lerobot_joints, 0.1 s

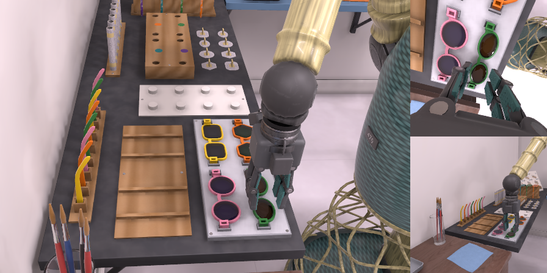R joints 155 -7 49 114 -21 -45 152, 492 187 53, 0 0 -100, -100 -1 0, 40. Torso joints 422. Camera 695 738 640, -11 -77 -63, -99 9 6
{"j1.pos": 154.7, "j2.pos": -7.1, "j3.pos": 48.8, "j4.pos": 114.5, "j5.pos": -20.6, "j6.pos": -45.1, "j7.pos": 152.0, "grip.pos": 36, "t1.pos": 421.7}

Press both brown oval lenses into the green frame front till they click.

{"j1.pos": 154.1, "j2.pos": -6.4, "j3.pos": 49.9, "j4.pos": 114.7, "j5.pos": -24.5, "j6.pos": -46.1, "j7.pos": 147.9, "grip.pos": 49, "t1.pos": 422.1}
